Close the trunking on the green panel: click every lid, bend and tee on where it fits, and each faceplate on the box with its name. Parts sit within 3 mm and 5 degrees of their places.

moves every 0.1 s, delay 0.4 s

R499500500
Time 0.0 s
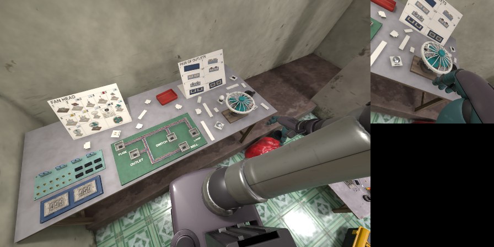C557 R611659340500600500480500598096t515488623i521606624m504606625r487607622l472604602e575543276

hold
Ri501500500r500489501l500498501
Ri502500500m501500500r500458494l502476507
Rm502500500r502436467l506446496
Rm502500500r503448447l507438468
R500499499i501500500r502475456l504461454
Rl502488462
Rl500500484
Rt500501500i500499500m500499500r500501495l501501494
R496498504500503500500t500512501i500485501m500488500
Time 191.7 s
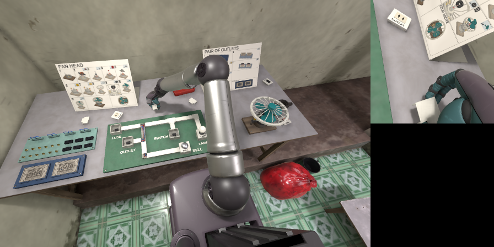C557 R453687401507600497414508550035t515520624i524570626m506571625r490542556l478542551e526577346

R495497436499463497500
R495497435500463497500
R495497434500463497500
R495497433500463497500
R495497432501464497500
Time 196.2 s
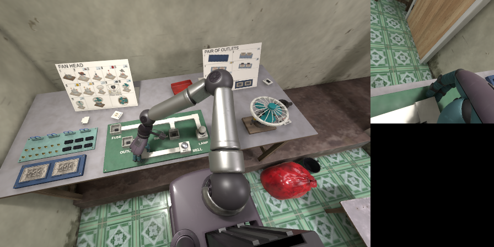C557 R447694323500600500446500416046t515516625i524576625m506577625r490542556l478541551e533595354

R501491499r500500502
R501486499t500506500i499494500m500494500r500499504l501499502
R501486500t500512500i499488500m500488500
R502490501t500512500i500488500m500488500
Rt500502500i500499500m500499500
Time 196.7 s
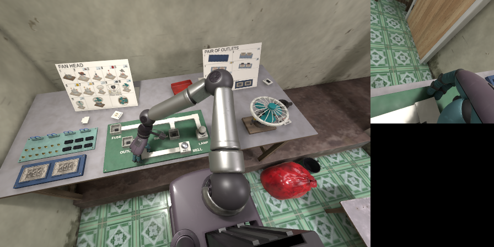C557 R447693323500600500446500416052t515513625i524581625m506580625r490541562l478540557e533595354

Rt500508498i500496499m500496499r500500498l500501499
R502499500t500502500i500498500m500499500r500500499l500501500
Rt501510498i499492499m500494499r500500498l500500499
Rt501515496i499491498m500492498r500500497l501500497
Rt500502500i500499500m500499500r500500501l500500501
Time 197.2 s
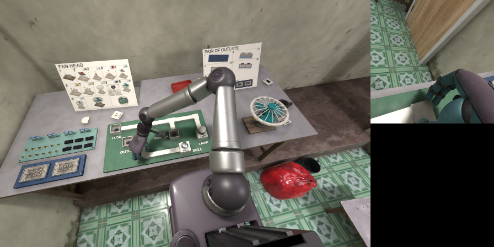C557 R447689324500600500446500416030t515524625i524569626m506569625r490540566l479539559e535593353

Rt500506499i500497500m500497500r500501500l501500500
Rt499491503i501504502m500503502r500500502l500500502
Rt499499502i500497501m500497501r500500501
Rt499499502i500496501m500496501l500500501
Rt500504500i500494500m500495500r500500501
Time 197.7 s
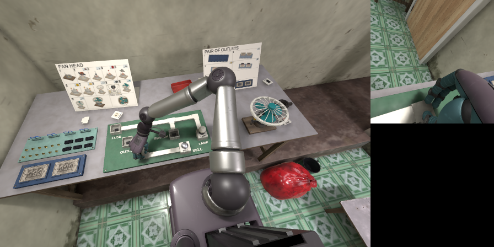C557 R447689324500600500446500416010t516537622i523562624m506563624r490540563l479539557e535593353

Rt500506500i500493500m500495500
Rt500506500i500493500m500495500
Rt500505500i500493500m500495500
Rt500505500i500494499m500495500
Ri500497499
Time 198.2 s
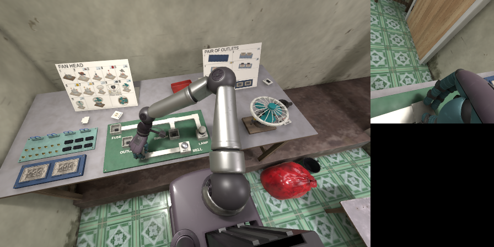C557 R447689324500600500446500416010t515534625i523559626m506560625r490540566l479539559e535593353

R501500500t501515495i498492497m500493497r500500499l500500499
R501503500t504533483i495484492m499486491r500500497l500500497
R501506500t506538477i494480490m498483489l501500497
R501510499t504528485i495485493m499487493r500500497l501501497
R501512499t502511494i496494497m501495497r500500497l501501498
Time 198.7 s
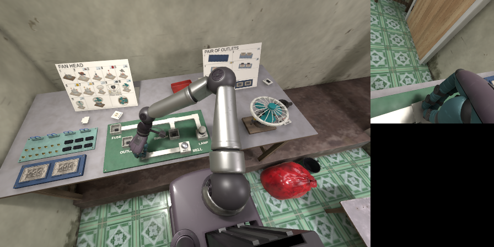C557 R447689324500600500446500416000t515541625i524551626m506553626r490540566l479539559e535593353

R501515500t500501499i499497500m500505504r500500497l501500498
R500517501t499494501i502502501m500509506r500500497l500500498
R500518502t499491502i503504502m499510507r500500497l500500498
R501519502t498492502m499511507r500501498l500501498
Ri503506503l500501499
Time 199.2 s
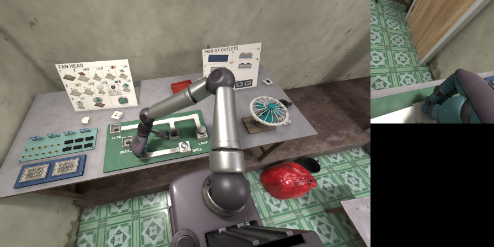C557 R447691324500600500446500416000t515555619i522545623m505541618r490540562l479540555e534594354

Rt497493502i504507503m498512508r499502500l500500501
Rr499501501
Rt497494501i505508503
Rt496495501m497513509r500500501
R502517501i505508503r500500501
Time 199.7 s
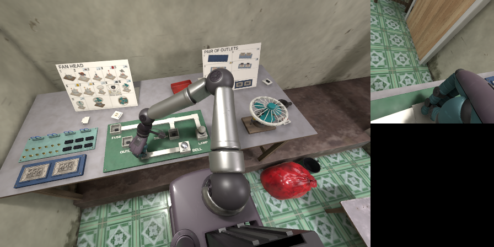C557 R446691324500600499446500416000t514552619i523542622m505540618r490541558l479541553e533594355

R503512501t495495501m496514509l501500501
R503506501i506508503
R503500501t494491501i507511503m495517509r500500502l500500502
R503494500t494483502i508516504m495523510r500499503
R503485499t494478502i507519504m494525510r500499505
R505476501500501500500t494482503i505514503m495523511r500499503l500500502
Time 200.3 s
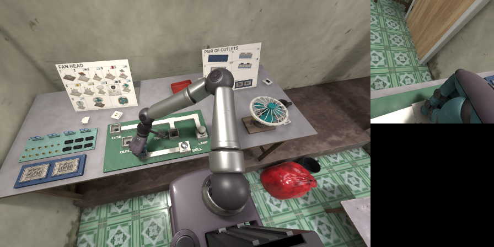C557 R446691324500600500446500416000t514550619i523542623m505538618r490541560l479540554e533594355

R517471513500504500500t496477503i501519503m498521504r500500502
R531472527500509500500t501486502i500516501m501514500r500500501l500500502
R545479540500513500500t502489502i498514500m501511498r500500501
R554487548500516500500t503496501i498508498m502505498
R559494553500519500500t502499501i498505498l501499501
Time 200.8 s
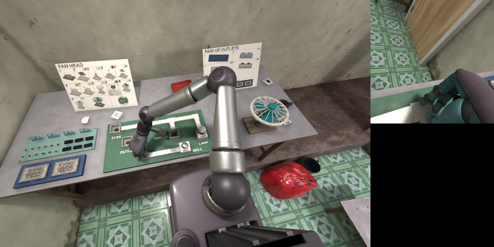C557 R448687324500600500446500416009t510534620i529556627m500560628r490540565l478540557e536591353

R561498554500520500500t502500501i498503498m502500499
R562500555500521500500t502500501i498501499m502500499e556501479
R561500554500522500500m503500500e551502478
R560500554500523500500t501500501m502500500e546503478
R560500554500523500500t501500501i499500500e540502478
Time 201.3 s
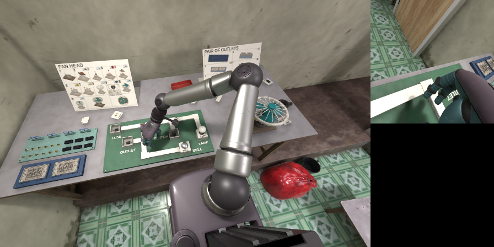C557 R464679340500600500432500427038t512520622i527573627m502574626r490540566l478540559e556585348

R560500554501523500500m501500500e535503479
R560501554501524499500i499500499m501500499e531504480
R560500553500524499500t501500500e526505483
R560500553500524500500
R560500554500524500500
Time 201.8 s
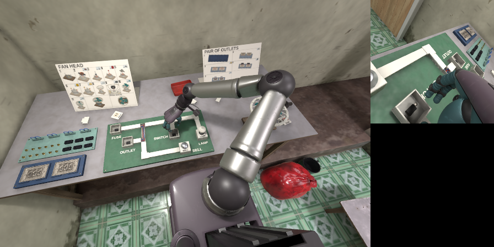C557 R488680362500600499413499452038t514520624i525574626m505574626r490540566l479539559e576586339

R560500554501524500500
R559500554501523499500
R559500554500523499500
R559500554500523500500
R560499554500522500500
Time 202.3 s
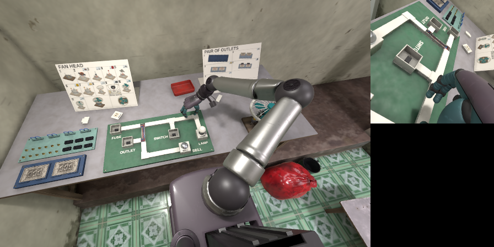C557 R512680385500600500401499483038t515520624i524573625m506573625r490540566l479539559e587588332

R560499553501522500500
R560499553501521499500
R557500552501519499500
R554500549501517499500
R544500539500514500500
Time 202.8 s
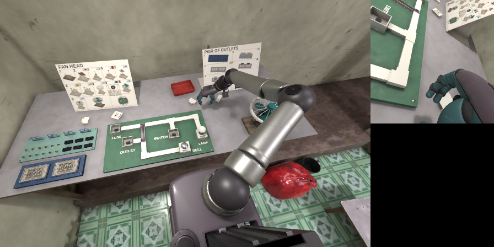C557 R536680408499600499401500516038t515520624i524574625m506573625r490540566l479539559e590593331

R532499529500510500500
R519499516
hold
R503499502501501499500
hold
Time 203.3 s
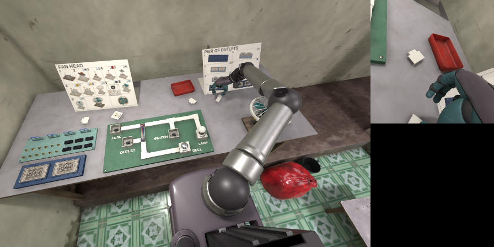C557 R559680428499600500409500541038t515520624i524574625m506573625r490540566l479539559e588602336

hold
hold
hold
hold
R497499498
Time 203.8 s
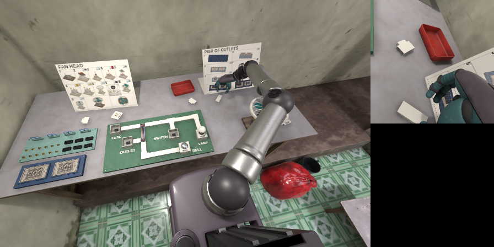C557 R564680433500600500411500546038t515520624i524574625m506573625r490540566l479539559e586605339

hold
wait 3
R499507500
R499517501500501500500
R498530503500502500500
R498538503500502500500
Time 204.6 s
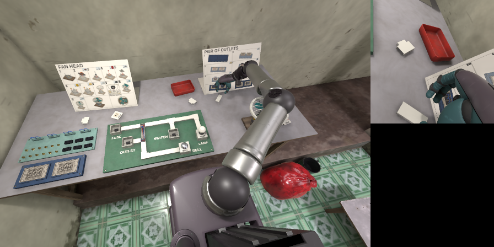C557 R563680433500600500411500546038t515520624i524574625m506573625r490540566l479539559e586604339

R498539502e496529507
R499534500500501500500t500504500i500495500m500496500e498527504
R499526499
R500517499t500504500i500495500m500496500
R500509499t500504500i500495500m500496500
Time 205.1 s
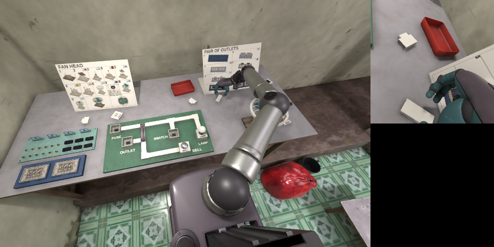C557 R563690434500600500412500547038t515520624i524574625m506573625r490540566l479539559e585609340

R499504499i500495500m500496500
Rt500503500i500495500m500496500
Rt500504500i500494500m500496500
Ri499494500m500496500
Rt500501500i499498500m501500500
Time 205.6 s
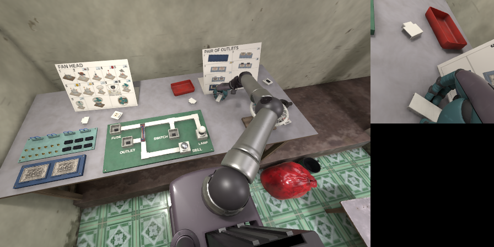C557 R563698434500600500412500548028t515525624i524567625m506568625r490540566l479539559e584617341

Rt501509498i499495498m500497499r500500499l500500499
R501502498t502517495i499492497m500494497r500500497l500500497
Rt502523493i498489496m499491496
Rr500500497l501501497
R500496498t502519495r500500497l501501498
R500486499t502517495i499491497m500492497l501501498
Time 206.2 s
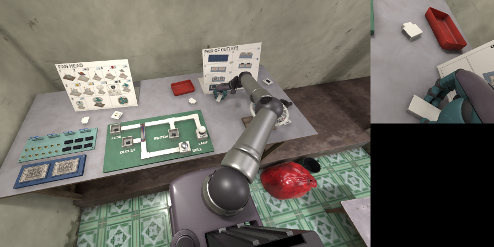C557 R563698435500600500412500548023t515526624i524563626m506565625r490540566l479539559e584617342

R493474496501504500500t502516496m500493498r500500497l500500498
R482462489501509501500t502515496i499492498m500494498l500500498
R468459480501516501500t502514496r500501497l500500498
R457459473501522502500l500501498
R448463468501527502500t501513497i499492498r500501498
R444467464502530502500r500501498l500501499
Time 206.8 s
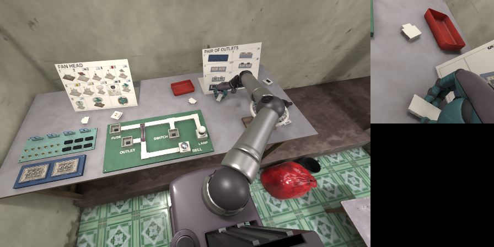C557 R562695434500600500413500548021t515527624i524563625m506564625r490540561l479540554e585614340

R442471462502532502500l500501499
R442474462502533502500i499493498r499501499
R444478464502532502500m500495498r499501499
R448482467502530502500
R454485470503528501500
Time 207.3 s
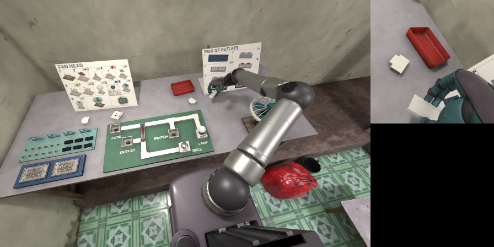C557 R546680425498600502431497572022t515527624i524563626m506564625r490541557l478541552e587587331

R460488474503525501500
R464490477503523500500
R467492479502521500500
R468494481502520500500
R469496481502519500500
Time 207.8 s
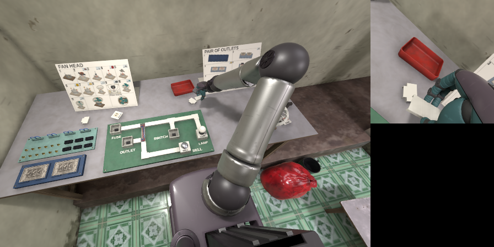C557 R524672411498600505468494595022t515527624i524563626m507564625r490542556l478542551e556557327

R470497481502519500500
R470498482502518499500
R470498482501518499500
R469499482501518499500
R468498482502518499500
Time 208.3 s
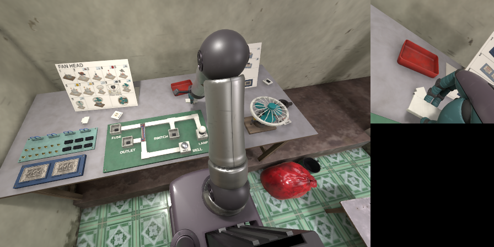C557 R510669403499600509498491600022t515527624i524563626m507564625r490542556l478542551e518549319

R466497481503519499500
R462497479503521499500e405590422
R458497476503523499500e419604419
R453499474503525498500e439608424
R450501472503527498500
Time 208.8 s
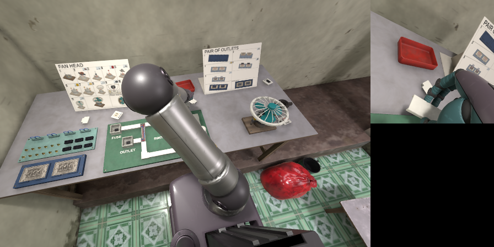C557 R498670395502600510524490597022t515527624i524563626m507564625r490542556l478542551e480558302

R448505470503530498500
R447509467503532498500
R445513465503533497500
R443517464502533497500e497546496
R442520465501533497500e499537509
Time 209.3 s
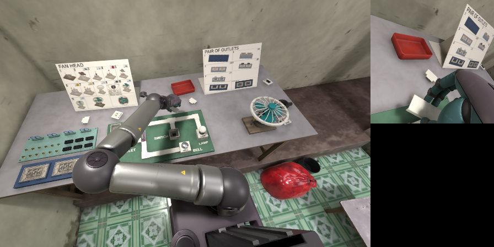C557 R482670386507599511553487583022t515527624i524563626m507564625r490542556l478542551e450596273

R442523465501532497500
R444525466500530498500
R449526469500527498500
R463526477499520499500
R477524485499513499500t502513497r500501500
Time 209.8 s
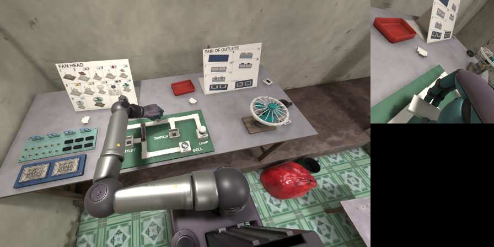C557 R458675373515598511584482551022t515527624i524563626m507564625r490542556l478542551e448620264

R490517493
hold
hold
hold
R501499500500500501500
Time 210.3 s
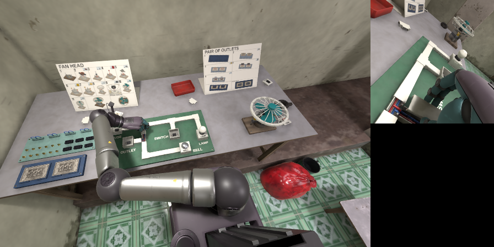C557 R440686361521598506595478521022t515527624i524563626m507564625r490542556l478542551e448627274

hold
R501501500t503520494i499490497m499492497
R501504500501500501500t503522493i499489496m499491496
R501507500t503523493m499490496
R501507500501500501500
R501505500
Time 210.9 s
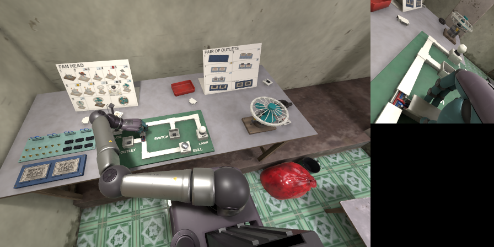C557 R438689360521598505596479518022t515526624i524563626m507564625r490543556l478542551e448628276

R502503500
R504502500500500501500
R506501500500500502500e500503496
R507500500499500506500
R507500500498500512500
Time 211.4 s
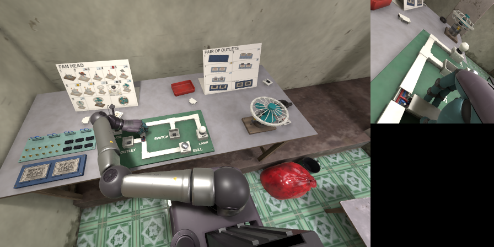C557 R438691361520598506596479518021t516527624i525563625m506564625r490543556l478542551e448629276

R506501500497500515500
R505503500497500515500
R503503500498500511500
R502503500499500507500
R501502499
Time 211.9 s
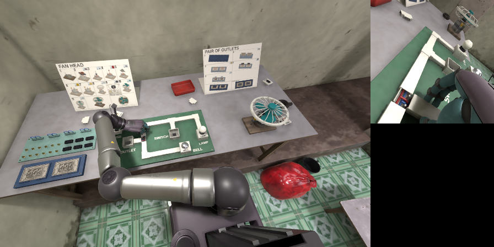C557 R440692361514599505597485519021t516527624i525563625m506563625r490543556l478542551e448628275

hold
hold
hold
hold
R500501499t502528490i497486496m500488496
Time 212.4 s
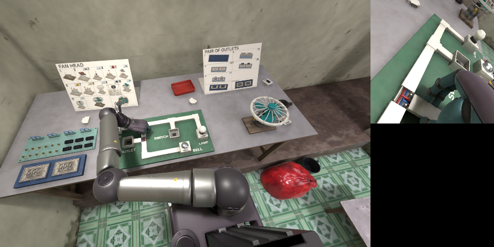C557 R440693361499600501598500519021t516527624i525563625m506563625r490543556l478542551e447623273

R501503499t505544479i495478491m499480491r500500501l501499501
R501507499t507552468i494472487m499475486
R501511499t508552468i495471486r500501500
R501515499t508552468i496470486m500474486r500500499l500500499
R501518499
R501518499r500500499
R501516499
R501510500
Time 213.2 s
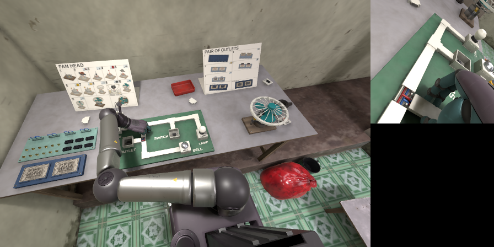C557 R439694361499600502598500519019t515528624i525562625m505563624r490543557l479541552e447624273

R501504500e500505501
R501499500
R501496499
R501495499
hold
hold
